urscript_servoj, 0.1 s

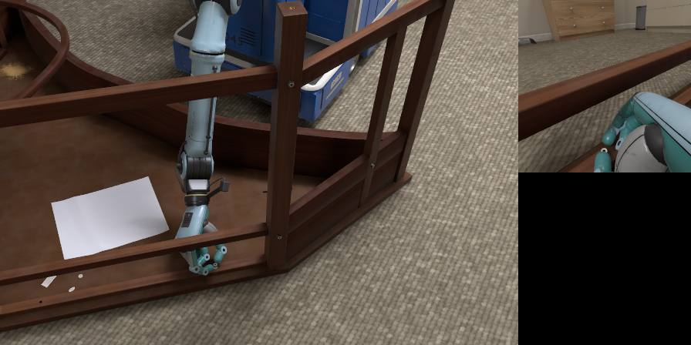R joints -16 103 31 20 -31 -27 69, 974 316 46, 6 61 -79, 100 -9 0, 3, tips 21 40 128, 21 72 130, 7 51 87, -12 48 75, -26 47 70. Camera 1666 823 1287, -60 -34 -72, -51 86 2
servoj([-0.2870, 1.7997, 0.5359, 0.3522, -0.5333, -0.4751, 1.2004])
rq_move(248)
set_thumb([0.021, 0.040, 0.128])
set_index([0.021, 0.072, 0.130])
set_middle([0.007, 0.051, 0.087])
set_ring([-0.012, 0.048, 0.075])
set_little([-0.026, 0.047, 0.070])

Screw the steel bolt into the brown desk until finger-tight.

servoj([-0.2633, 1.8300, 0.4674, 0.3858, -0.7020, -0.4979, 1.2955])
set_index([0.021, 0.071, 0.130])
set_middle([0.007, 0.051, 0.088])
set_ring([-0.012, 0.048, 0.077])
